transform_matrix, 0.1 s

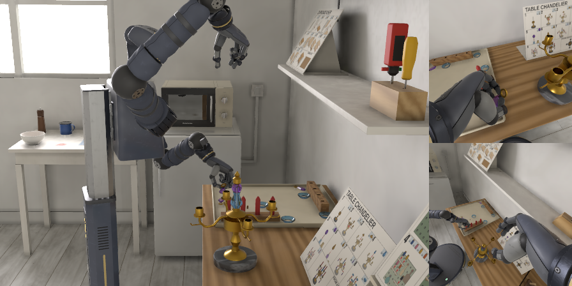R 221 -461 686, -9 33 -94, 97 26 0, 38, tips 15 21 124, 24 73 125, 7 73 125, -10 40 66, -22 39 59. L 344 -135 163, -17 -47 -87, -97 26 5, 1, tips 18 -34 107, 19 -57 108, 7 -43 67, -10 -42 60, -22 -40 54. Base. Camera -280 -1779 829, 32 91 -26, 94 -33 1
right matrix: -0.240 0.967 -0.087 0.221 0.909 0.255 0.328 -0.461 0.340 0.000 -0.941 0.686; gripper: 0.038; thumb: 0.015 0.021 0.124; index: 0.024 0.073 0.125; middle: 0.007 0.073 0.125; ring: -0.010 0.040 0.066; little: -0.022 0.039 0.059
left matrix: -0.201 -0.965 -0.168 0.344 -0.845 0.258 -0.469 -0.135 0.496 0.048 -0.867 0.163; gripper: 0.001; thumb: 0.018 -0.034 0.107; index: 0.019 -0.057 0.108; middle: 0.007 -0.043 0.067; ring: -0.010 -0.042 0.060; little: -0.022 -0.040 0.054
base: 0.000 0.000 0.000

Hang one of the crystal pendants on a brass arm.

right matrix: -0.240 0.967 -0.087 0.221 0.909 0.255 0.329 -0.461 0.340 0.000 -0.940 0.686; little: -0.021 0.039 0.059
left matrix: -0.163 -0.967 -0.194 0.325 -0.765 0.248 -0.595 -0.185 0.624 0.051 -0.780 0.178; gripper: 0.000; thumb: 0.018 -0.036 0.105; index: 0.019 -0.055 0.107; middle: 0.007 -0.043 0.068; little: -0.021 -0.040 0.054
